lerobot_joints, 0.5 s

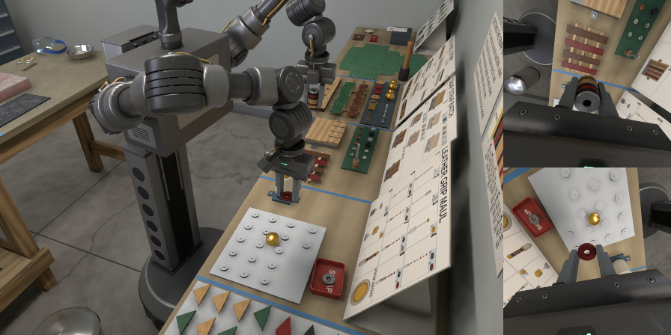R joints 121 18 -116 101 -69 26 79, 525 -149 168, 0 0 -100, -100 -3 0, 32. L joints 142 24 -122 121 -59 36 106, 432 182 252, 0 0 -100, 98 22 0, 33. Torso joints 701. Base. Camera 852 -794 787, -45 67 -60, 84 54 -3
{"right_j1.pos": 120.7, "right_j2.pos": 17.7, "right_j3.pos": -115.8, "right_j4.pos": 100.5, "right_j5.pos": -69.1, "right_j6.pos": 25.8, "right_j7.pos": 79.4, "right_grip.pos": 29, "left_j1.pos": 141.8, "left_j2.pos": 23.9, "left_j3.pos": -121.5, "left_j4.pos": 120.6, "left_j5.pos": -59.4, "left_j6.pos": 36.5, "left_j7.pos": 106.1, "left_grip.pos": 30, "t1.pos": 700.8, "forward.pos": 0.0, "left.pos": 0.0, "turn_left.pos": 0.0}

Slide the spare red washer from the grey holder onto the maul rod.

{"right_j1.pos": 127.4, "right_j2.pos": 10.2, "right_j3.pos": -109.5, "right_j4.pos": 102.4, "right_j5.pos": -69.8, "right_j6.pos": 33.3, "right_j7.pos": 69.9, "right_grip.pos": 20, "left_j1.pos": 141.9, "left_j2.pos": 23.9, "left_j3.pos": -121.5, "left_j4.pos": 120.6, "left_j5.pos": -59.5, "left_j6.pos": 36.6, "left_j7.pos": 106.0, "left_grip.pos": 0, "t1.pos": 700.2, "forward.pos": 0.1, "left.pos": 0.0, "turn_left.pos": 0.0}
